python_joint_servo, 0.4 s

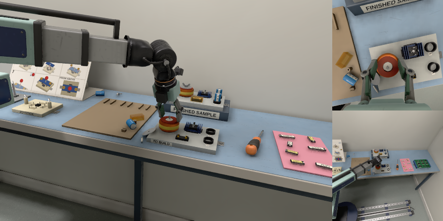R joints -36 84 77 77 15 -69 132, 563 437 65, 8 36 -93, 98 -18 1, 53. Torso joints 700. Base. Camera 734 -294 388, -23 90 -38, 96 27 6
arm.servo_j([-0.622, 1.468, 0.077, 0.077, 0.268, -1.198, 2.307])
arm.gripper.move(0.053)
torso.move(0.700)
base.move(0.000, 0.000, 0.000)

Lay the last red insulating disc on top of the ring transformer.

arm.servo_j([-0.625, 1.466, 0.077, 0.077, 0.258, -1.197, 2.310])
arm.gripper.move(0.064)
